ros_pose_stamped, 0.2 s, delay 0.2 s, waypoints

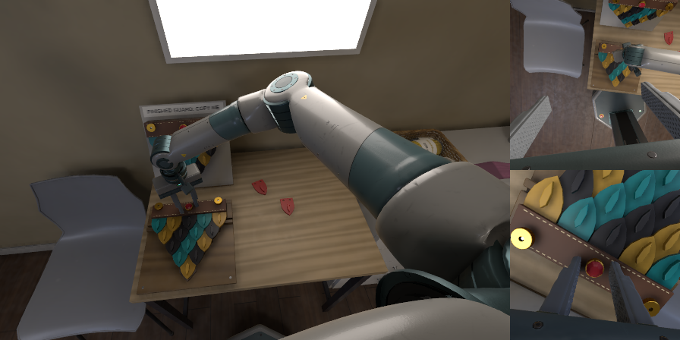R 609 23 69, 0 0 -100, -13 99 0, 40. L 610 171 690, 0 0 -100, 0 -100 0, 128. Base. Head -21 50. Camera 128 -27 774, 59 -24 -77, -37 -93 0
right_pose: {position: {x: 0.6091, y: 0.0233, z: 0.0688}, orientation: {x: -0.063, y: 0.998, z: -0.002, w: 0.001}}
right_gripper: {position: 0.0402}
left_pose: {position: {x: 0.6102, y: 0.1706, z: 0.6903}, orientation: {x: -1.000, y: -0.001, z: 0.001, w: 0.000}}
left_gripper: {position: 0.1280}
base: {forward: 0.0000, left: 0.0000, turn_left: 0.000}
head: {pan: -0.375, tilt: 0.873}

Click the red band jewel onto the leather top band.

right_pose: {position: {x: 0.6091, y: 0.0233, z: 0.0888}, orientation: {x: -0.057, y: 0.998, z: -0.005, w: 0.002}}
left_pose: {position: {x: 0.6109, y: 0.1709, z: 0.6899}, orientation: {x: -1.000, y: -0.001, z: 0.001, w: 0.000}}
base: {forward: 0.0004, left: -0.0002, turn_left: 0.000}
head: {pan: -0.370, tilt: 0.865}
